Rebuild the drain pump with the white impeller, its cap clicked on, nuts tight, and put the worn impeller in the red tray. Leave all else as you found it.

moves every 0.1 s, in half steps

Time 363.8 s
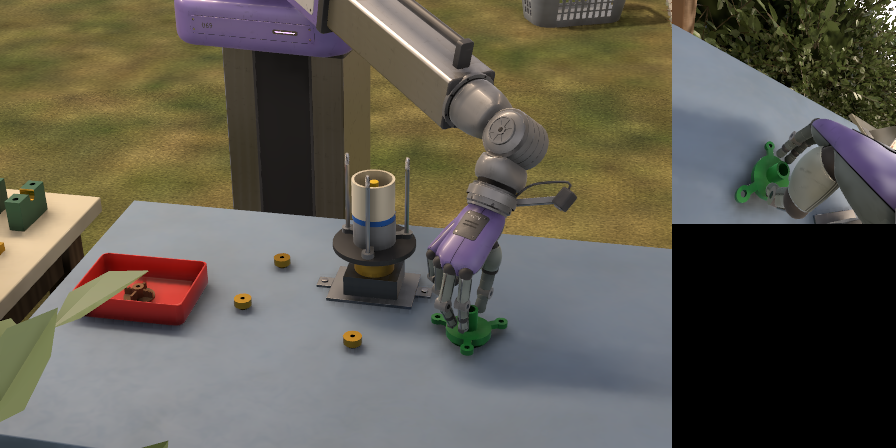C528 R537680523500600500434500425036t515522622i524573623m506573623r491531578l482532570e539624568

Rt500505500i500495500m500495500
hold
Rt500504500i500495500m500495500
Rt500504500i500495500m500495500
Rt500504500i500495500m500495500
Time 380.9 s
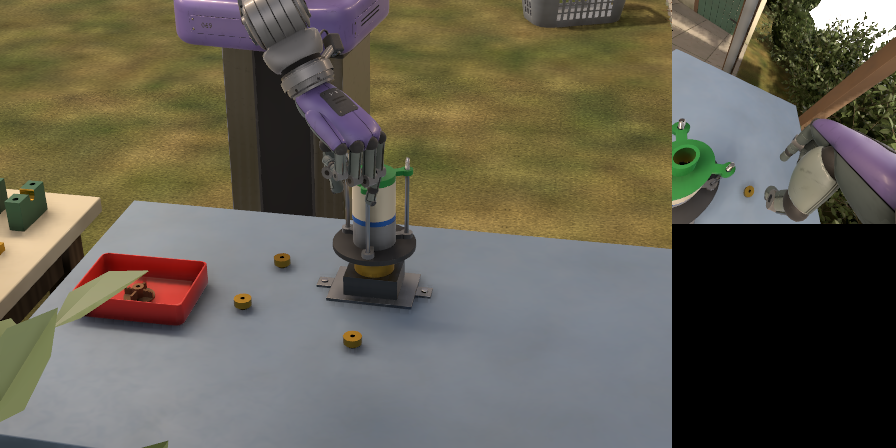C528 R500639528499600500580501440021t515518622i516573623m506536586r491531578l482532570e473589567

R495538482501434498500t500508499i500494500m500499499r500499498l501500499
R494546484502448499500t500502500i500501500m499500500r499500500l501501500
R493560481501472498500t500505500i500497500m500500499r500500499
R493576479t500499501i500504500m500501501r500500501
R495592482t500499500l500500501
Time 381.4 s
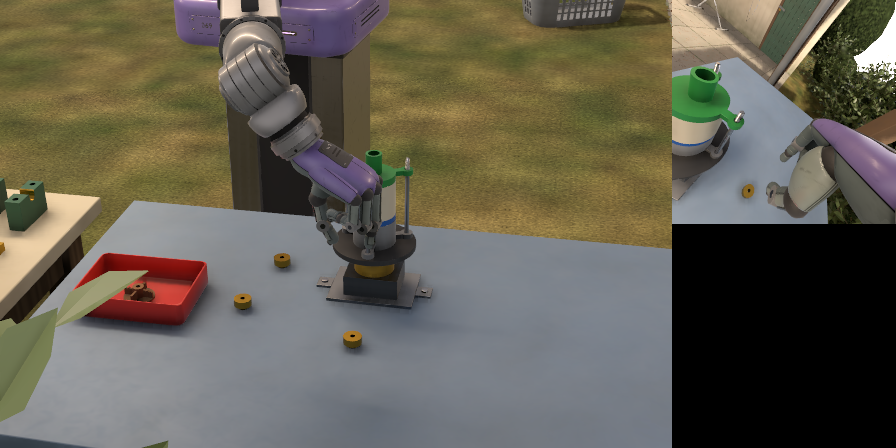C528 R499653522500600500596500472015t515523622i515570623m506536586r491531578l482532570e469601552

R495598486500500500500
R496596491
R497582495
R498562499
R499536502
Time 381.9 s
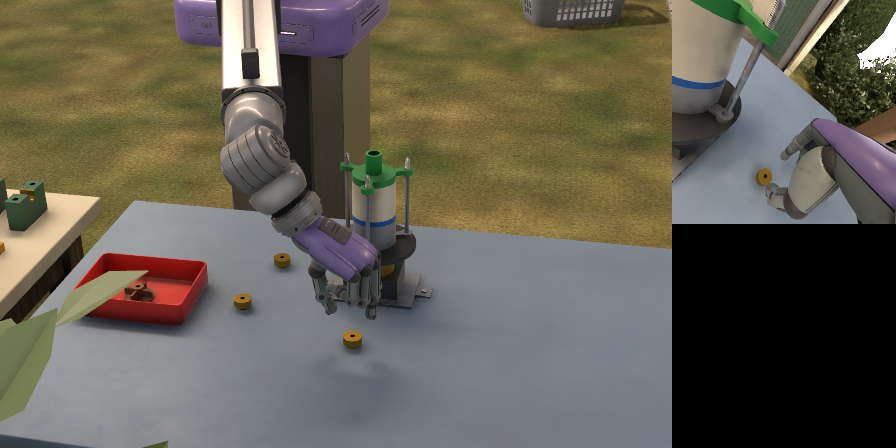C528 R499676519500600500596500472019t515522622i515574623m506537587r491531579l481532570e468621548

R499516504
hold
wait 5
R499496502
hold
hold
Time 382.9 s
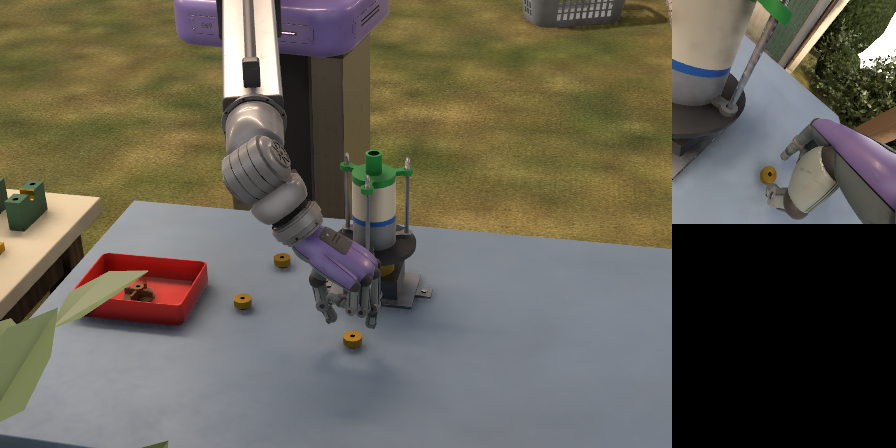C528 R499678520500600500596500472019t515522622i515574623m506537587r491531579l481532570e468623548

hold
R499510502
R499522502
R499526502
R499522502
R499518502
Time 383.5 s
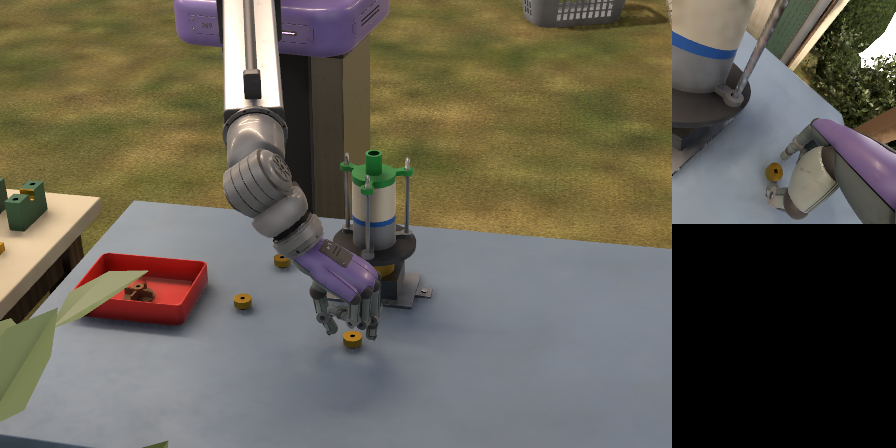C528 R499683520500600500596500472019t515522622i515574623m506537587r491531579l481532570e468627548

R499512502
hold
hold
R499498502t500502500i500497500
Rt500505500i500494500
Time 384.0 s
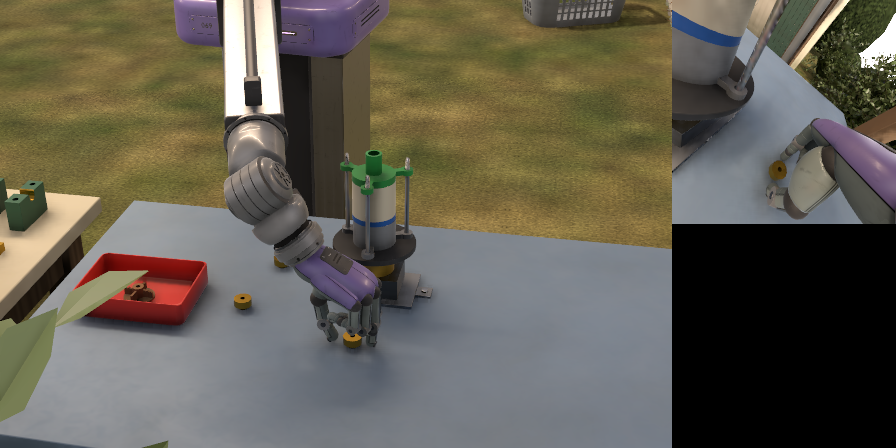C528 R499685520500600500596500472017t515522622i515572623m506537587r491531579l481532570e469629548

Ri500494500
Rt500504500i500494499
Rt500504500i500494499
hold
Rt500504500i500500501
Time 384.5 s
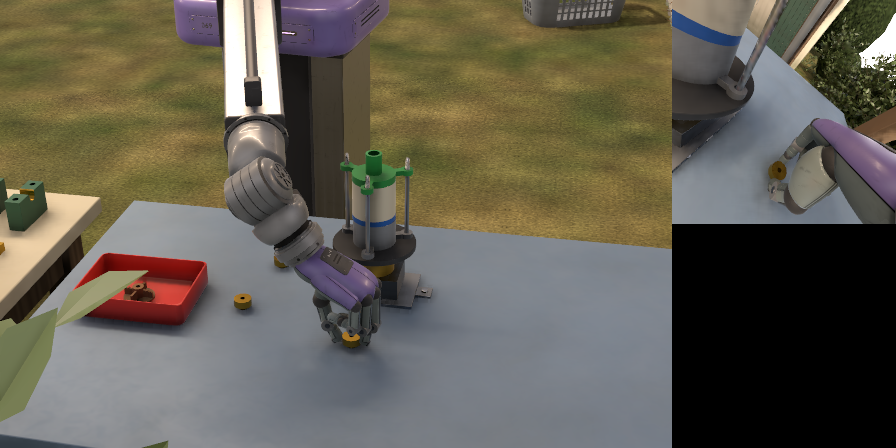C528 R499686519500600500596500472008t515528622i515565622m506537587r491531579l481532570e469629548

Rt500503499i500502500r500500499
Rt501509497i501494499m500498497r500499497l501500498
Rt501515495i502486497m500498496r500499496l502499496
Rt501515495i502484496m500498496r500499496
Rt501516495i502484496m500498496r500499496l502499496
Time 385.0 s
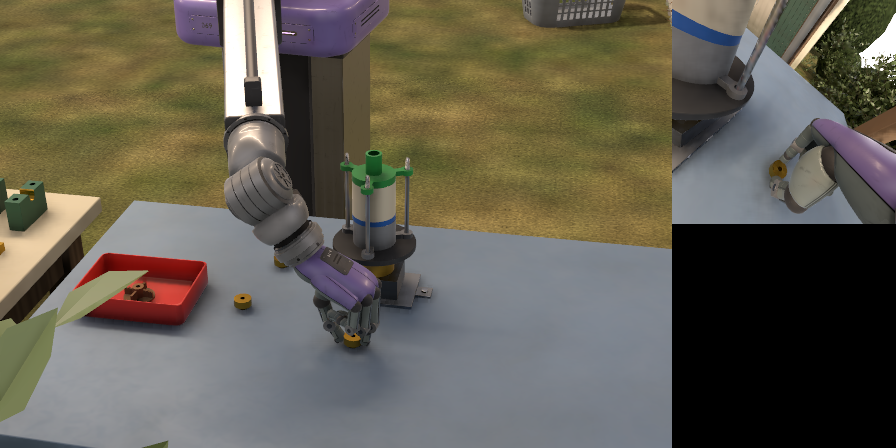C528 R499686519500600500596500472003t515531621i515564622m506535583r492530575l483531567e469629548

Rt502516495m500498496r500499496l502499496
Rm500499496r500499496
Rm500499496r500499496l501499496
Rm501499496r500499496l500500497
R499488502m501499496r500499496l500500497
R499470502t503516494m500499496r500499496l500500498
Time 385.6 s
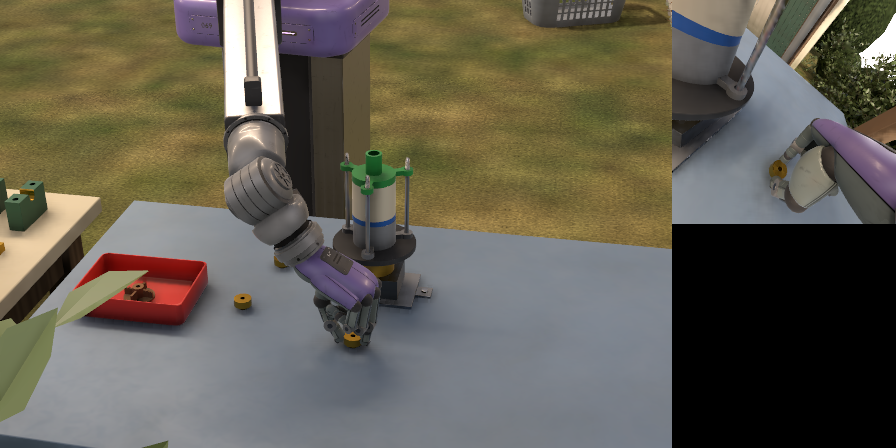C528 R499685519500600500596500472002t515532621i515564622m507533576r492528570l483530560e469629548

R502446501m500499496r500499496l500500498
R505424497500498500500
R511408499m500500497r500500497l500501499
R514394502500498500500
R516392510500498500500
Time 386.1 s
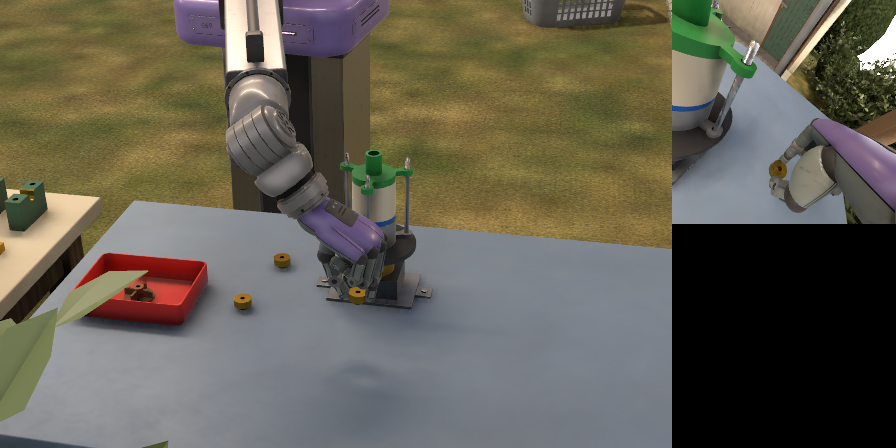C528 R501666519500600500596500473002t515532621i515565622m507532572r492528566l483531557e470612548

R515392521500496500500m500500498r500501498l501500500
R513396535
R509400550
R506410564501498498500
R502420575
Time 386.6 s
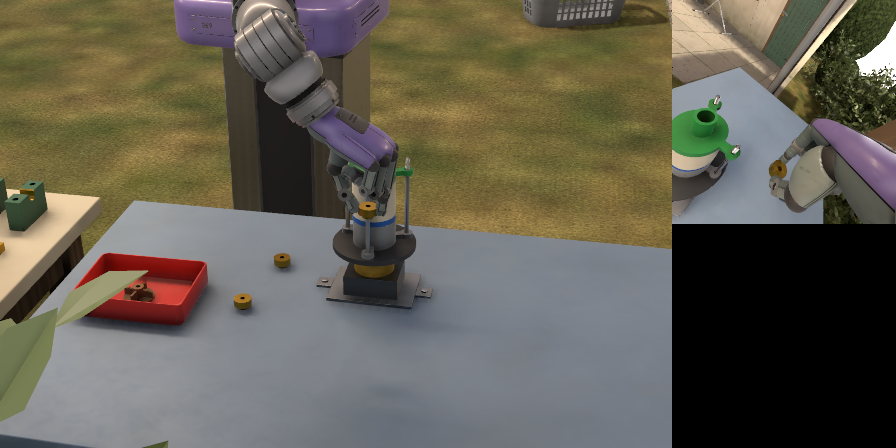C528 R504640529500600500597500475002t515532621i515565622m507532570r492528565l483531557e473590557

R500440577502496501500
R498464568
R497490551
R498508531
R499514512
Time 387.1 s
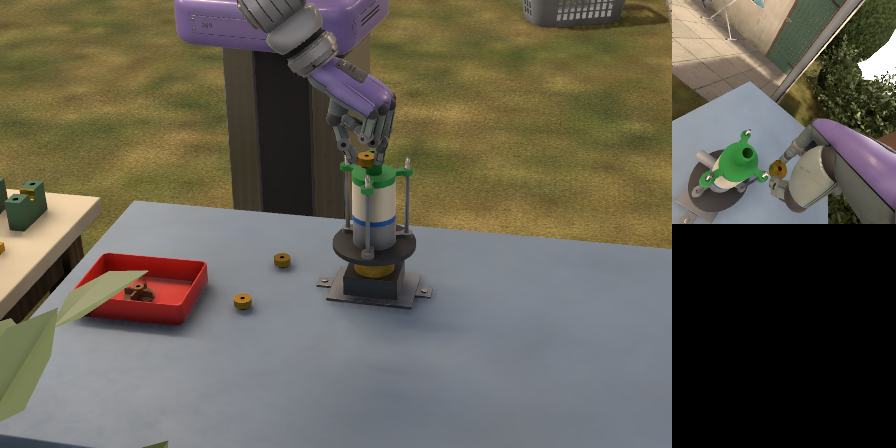C528 R504633543500600500597501477002t515532621i515565622m507532570r492528565l483531557e473584571

hold
R498502501
hold
hold
hold
R499500502501500498500
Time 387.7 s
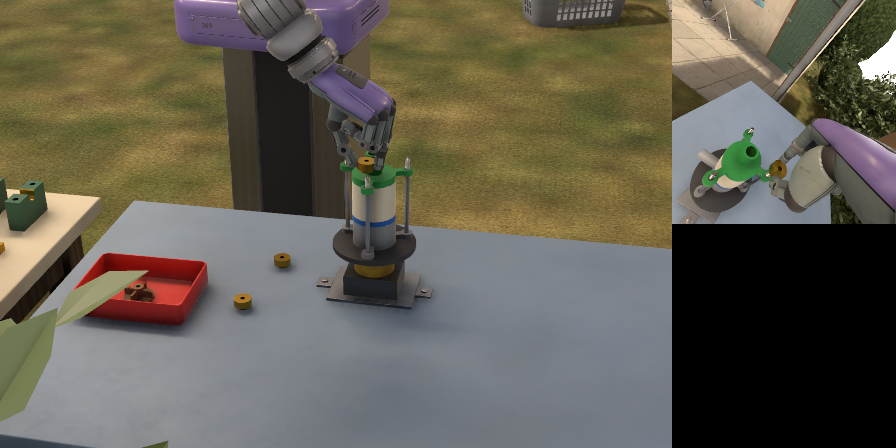C528 R504634543500600501597501477002t515532621i515565622m507532570r492528565l483531557e473585571

R498504501499500496500
R498506501
R497506503
R499504504
R499504502
